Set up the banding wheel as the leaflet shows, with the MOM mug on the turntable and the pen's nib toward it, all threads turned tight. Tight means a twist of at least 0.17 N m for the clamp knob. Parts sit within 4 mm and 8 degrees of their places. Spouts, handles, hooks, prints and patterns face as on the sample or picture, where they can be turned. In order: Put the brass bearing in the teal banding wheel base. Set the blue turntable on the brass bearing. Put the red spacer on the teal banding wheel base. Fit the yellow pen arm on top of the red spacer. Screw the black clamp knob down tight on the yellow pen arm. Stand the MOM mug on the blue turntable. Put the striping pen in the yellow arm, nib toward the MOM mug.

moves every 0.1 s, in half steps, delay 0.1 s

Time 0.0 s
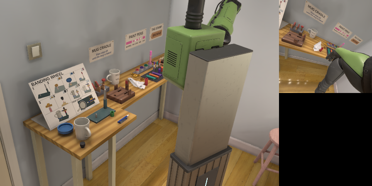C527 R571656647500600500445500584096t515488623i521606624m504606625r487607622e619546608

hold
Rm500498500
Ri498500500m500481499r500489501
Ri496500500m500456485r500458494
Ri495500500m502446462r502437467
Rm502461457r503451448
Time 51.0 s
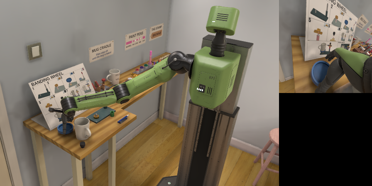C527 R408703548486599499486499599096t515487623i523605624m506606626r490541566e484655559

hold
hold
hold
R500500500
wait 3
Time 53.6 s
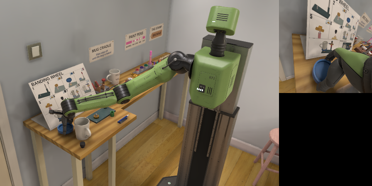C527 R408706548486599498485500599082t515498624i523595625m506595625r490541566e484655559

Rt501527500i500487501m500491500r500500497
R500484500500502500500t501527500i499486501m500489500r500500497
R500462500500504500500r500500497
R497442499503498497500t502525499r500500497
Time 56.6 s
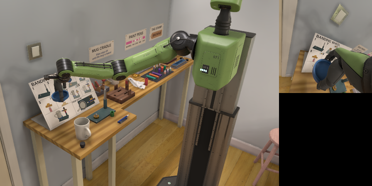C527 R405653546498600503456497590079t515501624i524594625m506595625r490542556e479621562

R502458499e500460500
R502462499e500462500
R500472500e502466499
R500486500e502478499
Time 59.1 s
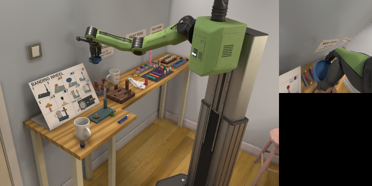C527 R436643656501600503514497599079t514501624i524594625m506595625r490543556e506610627

B499500467
R501498496 B500500480
R501498496 B500500492
R498500494
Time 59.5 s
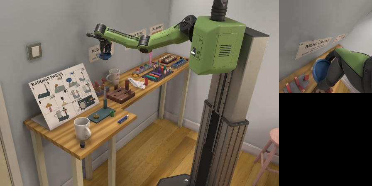C527 R448643672501600503524497597079t515501625i523594625m506595625r490543556e514610636

R499500496
hold
hold
R497506480500496500500
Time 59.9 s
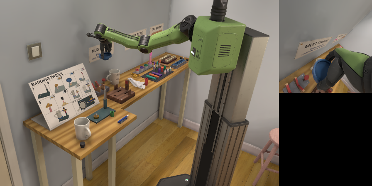C527 R448643672501600503524497597079t515501625i523594625m506595625r490543556e514610636

R493516454498490501500
R489524430498480501500
R489526417498472501500
R489528417498468501500
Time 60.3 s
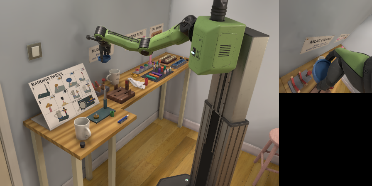C527 R447646663500600502517498599079t515501625i523594625m506595625r490543556e515614634

R489526425496466501500
R490524432496466499500
R488522434497464499500
R489520436498464501500
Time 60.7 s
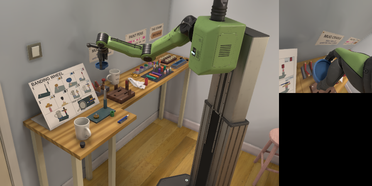C527 R445652647499600501492499600079t515501625i523594625m506595625r490543556e519622629

R490520438498464501500
R490520440498466501500
R490520440498466501500
R490522440497466499500t503525499
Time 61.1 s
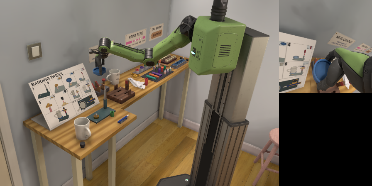C527 R443656634499600499466501594079t515501625i523594625m506595625r490543556e522627626

R491522437497466499500
R493522437498464501500
R495524436499464503500
R496526434497466503500
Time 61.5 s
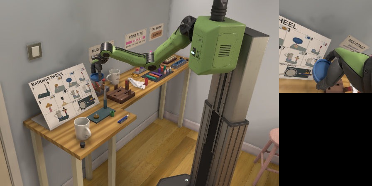C527 R441661622500600497443502582079t516501625i523594625m506595625r490543556e525632621

R498528431496466501500t500525499
R501530428497466503500
R505532427497466503500
R510536425496466506500
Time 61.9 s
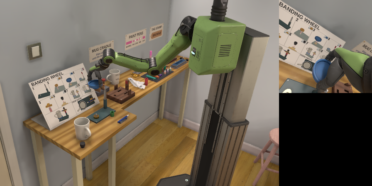C527 R440667607499600495424503565079t516501624i523594625m506595625r490543556e528638615

R515542421494466508500
R519548420494466508500
R518554422494470506500
R512568443493478504500
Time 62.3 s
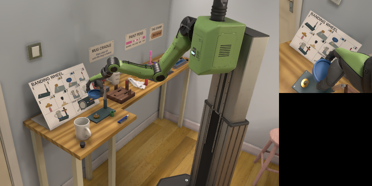C527 R443676591496600492410500544079t516501624i523594625m506595625r490543556e536644608

R506580468496486501500
R502570489498492501500t499524499
R501552497498494501500
R500526500
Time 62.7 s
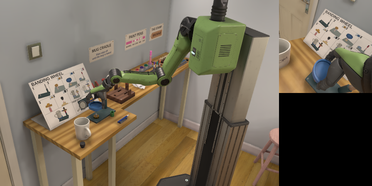C527 R445691583496599488405500532079t515501624i523594625m506595625r490543556e541648603

hold
R500498500
hold
R500500500
R499508498502496499500t502525499
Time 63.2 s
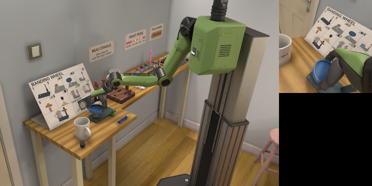C527 R445694583496599488405500531079t514501624i523594625m506595625r490543556e542648603

R499516496504494499500
R499518498502494499500
R500518500
R500518500500498500500
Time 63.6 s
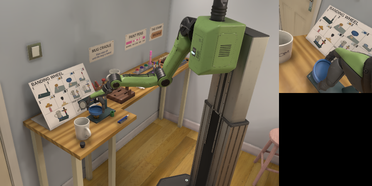C527 R445697583497599489404500528079t515501624i523594625m506595625r490543556e541648602

R500516500500498500500
R500508500
hold
R500500500
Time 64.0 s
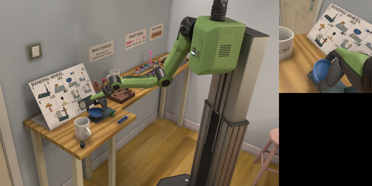C527 R445700583497599489404500527079t515501624i523594625m506595626r490543556e542648602

hold
Rt501519500i499490501m500492500
Rt500506500i500497500m500497500
Rt500499500i500501500m500501500
Rt500498500i500502500m500502500
Rt500497500i500503500m500503500
Rt500497500i500504500m500504500
Rt500489499i500508500m500509500r500498504
Ri500507499r500497506
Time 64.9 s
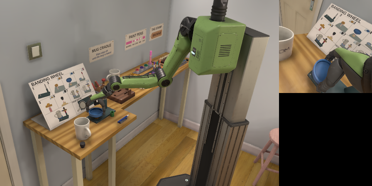C527 R445700583497599489404500527087t514496624i524598625m506599626r490543556e542648602

Rt501495499i500505499r500497507
Rr500499506
hold
hold
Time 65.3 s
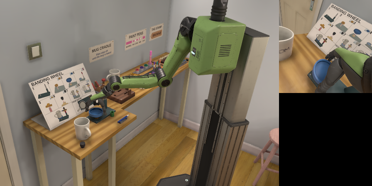C527 R445700583497599489404500527096t515488623i524606624m506606626r490540563e542648602

Rr500500501
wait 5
R500498500
R501480502
R502460506502504499500
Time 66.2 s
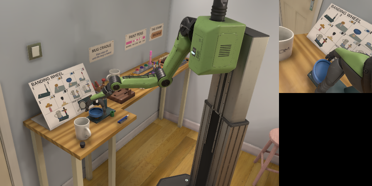C527 R445700583497599489404500527096t515488623i524606624m506606626r490540566e542648602

R504440511501506502500
R505428520501510504500
R508428537500518506500
R510436556497526510500
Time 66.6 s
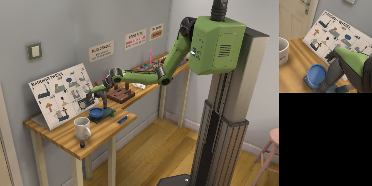C527 R445686586494599490406497533096t515488623i524606624m506606626r490540566e542648605

R513442570496530512500
R512448574498530511500
R511454570498528511500
R510462560499524511500
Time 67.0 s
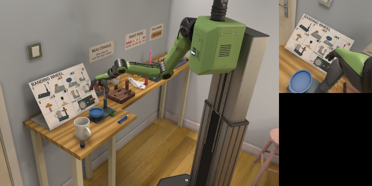C527 R448674601483598490415491552096t515488623i524606624m506606626r490540566e544644619

R506476536500514506500
hold
hold
hold
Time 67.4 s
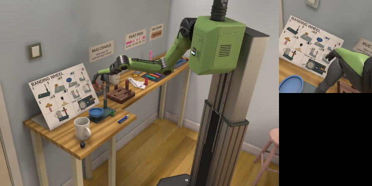C527 R449670607479597491420488559096t515488623i524606624m506606626r490540566e546640627

hold
hold
Ri499500500m500493500
Ri496500500m499470495
Ri493500500m499447475
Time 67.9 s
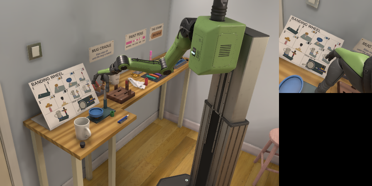C527 R448670607479597491420488559096t515488623i524606624m506604626r490540566e546640627

Ri493499500m500450459
Rm500472458
Rm500491478
Rm501498490
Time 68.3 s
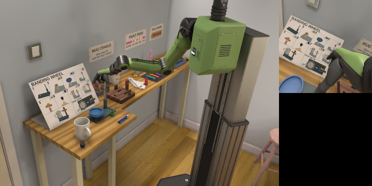C527 R448670607479597491420488559073t515488623i516606624m505545585r490540566e546640627

Rm501500496
hold
hold
hold
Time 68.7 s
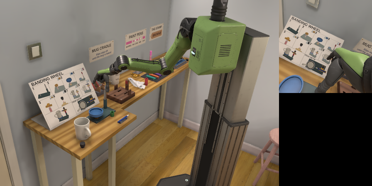C527 R448670607479597491420488559072t515488623i515605624m507544575r490540566e546640627

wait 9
R500498500
R500490500e501490502
R500476500e501476502
R500464500e501464502
R500464500e501462502
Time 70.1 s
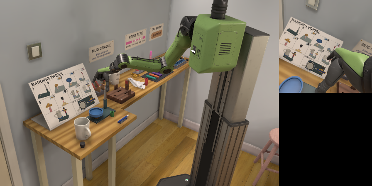C527 R448667607479597491420488559072t515488623i515605624m507544575r490540566e546638627

R500476500e501474502
hold
R500500500
hold
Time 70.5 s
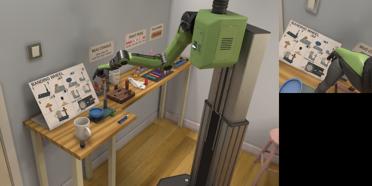C527 R448663607479597491420488559072t515488623i515605624m507544575r490540566e546633627

hold
hold
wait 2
B500500495
B500500483
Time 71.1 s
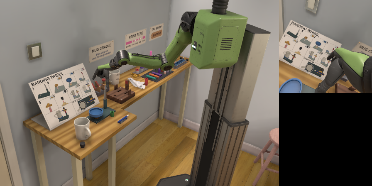C527 R448663607479597492420488559072t515488623i515605624m507544575r490540566e546633627

B500500466
R503500503 B500500450
B500500438
B500500432
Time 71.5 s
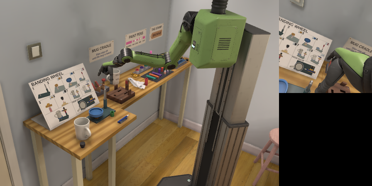C527 R456663624478597494427488568072t515488623i515605624m507544575r490540566e553633631

B500500430
B500500432
B500500439
B500500450
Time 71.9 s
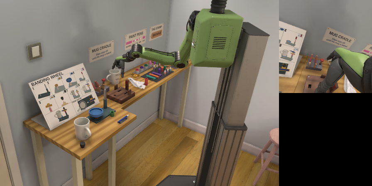C527 R473663651477597499443488581072t515488623i515605624m507544575r490540566e570633639

B500500465
B500500482
R497498499
R497498497
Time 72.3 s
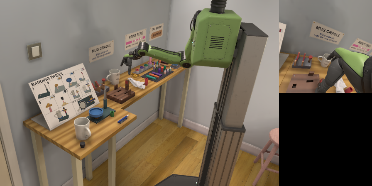C527 R483663662477597501450488586072t515488623i515605624m507544575r490540566e580633642

hold
R500500500
hold
hold
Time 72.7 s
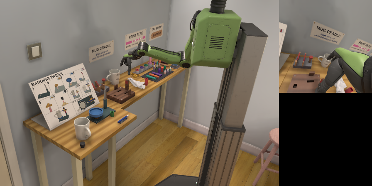C527 R483663662477597500450488586072t515488623i515605624m507544575r490540566e580633642

hold
hold
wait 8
R514506516497510503500t500511502i500495502
R529514535494522508500t500517502i500489502
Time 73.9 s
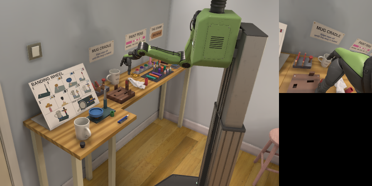C527 R483663662477597500450488586072t515488623i515605624m507544575r490540566e580633642

R542520549494528513500t500515501i500489501
R546522556492530515500t500511500i500488500
R551526563492532515500t500510499i500490499
R554528566493532517500t500513500i500489500
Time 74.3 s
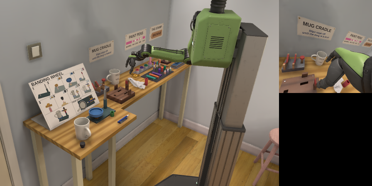C527 R490666671469595501468488594047t515506625i516592626m507544575r490540566e588628648

R559530569494526519500t500506500i500488500
R562532572494518521500t500503500i500495500
R559532567494504519500t500502500i500495500
R551528557494490515500i500496500
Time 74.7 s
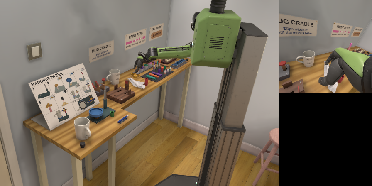C527 R502673685457590503487490599031t515516625i516578625m507544575r490540566e599618657

R540524543495478510500t500503500
R531518534494472508500t500505499i500495499m500500499
R527518529494470506500t500502500i499500500
R531522530493472504500
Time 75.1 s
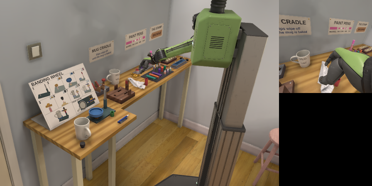C527 R510678695449586493475493597025t515519624i516573625m507544575r490540566e606605665

R539532535492478507500
R550540540490488508500
R560550541488500508500
R563556538486510509500
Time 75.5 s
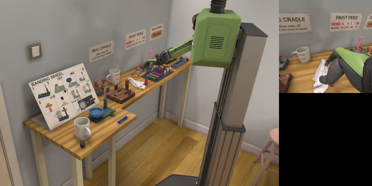C527 R519684702448583480460497592025t515520624i515574625m507544574r490540566e608602666

R557552531488514508500
R544540523491512505500
R523522511
R507508502498504501500
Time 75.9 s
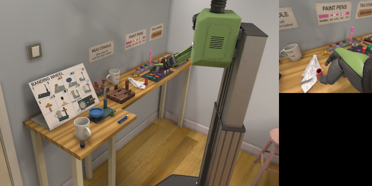C527 R531695709441578477467503594025t515520625i515574625m507544574r490540566e609610661

R498500501500502500500
hold
R497500499
R488514496503504501500
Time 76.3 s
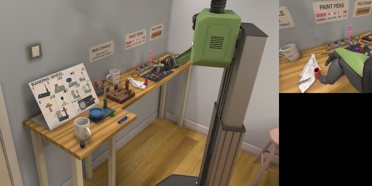C527 R532696710441577477469504595025t515520625i515574625m507544574r490540566e609611661

R475530494505508503500
R470538491505510503500
R467536490503508503500
R474530492503506501500
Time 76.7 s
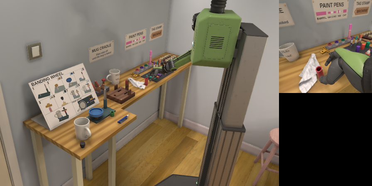C527 R527701709439577482473501596025t515520625i515574625m507544574r490540566e605618656

R481522494
R490512497502502499500
hold
hold
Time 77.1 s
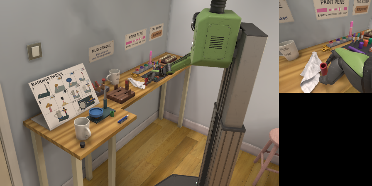C527 R523706707438577485476500597025t515520625i515574625m507544574r490540566e599623652

R500500500
Rt499504500i500495500
Rt499505500
Rt500505500i500494500
Rt500505500i500494500
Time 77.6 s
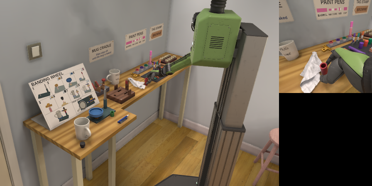C527 R523706707438577485476500597019t515523625i515570625m507544574r490540566e599623652

Rt500505500i500494500
Rt500505500i500494500
Rt500505500i501494500
Rt500501499i500498499
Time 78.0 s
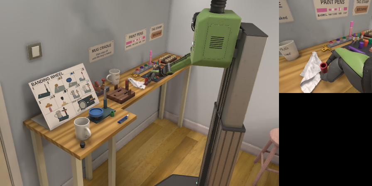C527 R523706707438577485476500597011t515528625i515564626m507544574r490540566e599623652

Rt501506498i501494498m500500499r500500499
Rt501511497i502489497m500500497r500500497
R500496500t501514496i502487496
R500478500500496500500m500500497r500500497
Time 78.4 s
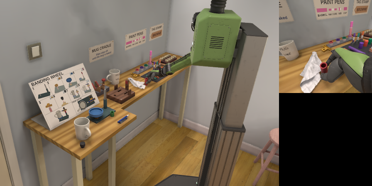C527 R523706707438577485476500597010t515529624i516563625m507544572r490540564e599623652

R497458497500492500500m500500497r500500497
R480442479500488500500m500500497
R465436459500486500500m500500497r500500497
R454436444500484500500
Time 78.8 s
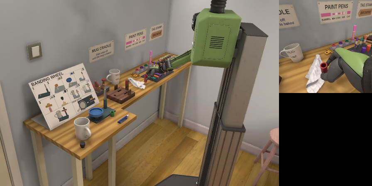C527 R520697705439577481470499595009t515529624i515563625m507544568r490540560e604618656

R447438436500486500500i502487496m500500497r500501497
R445440432500490500500
R447442431m500500497
R447448429501502502500m500500497r500501499
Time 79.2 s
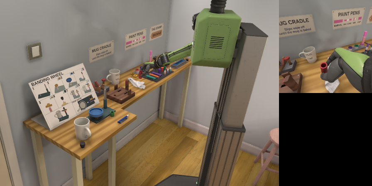C527 R509684691441577477462499593009t515529624i515562625m507544565r490541557e607610661

R446454428501508502500
R446458423501510502500
R446462421500508500500m500501500r500501499
R446468421
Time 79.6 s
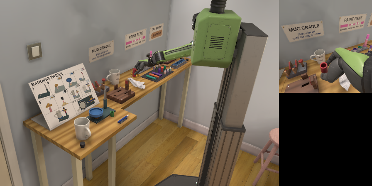C527 R498674676439577480467498595009t515529624i515562625m507544563r490542556e606613660

R448474421
R448482421498496501500
R448484421498492501500
R448488421500488500500
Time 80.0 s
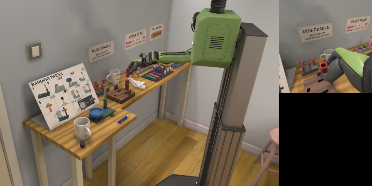C527 R486669659439577480467499594010t515529624i515562625m507545563r490543555e599627648

R450488420500486500500
R450488420500486500500
R448488421498486501500
R447488419498484501500
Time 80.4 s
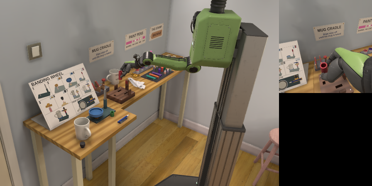C527 R475666642442577474458499591010t515529624i515562625m507545563r490543555e589637634

R450490420499482498500
R450488420499482498500
R448488421498482501500
R448490422498482501500
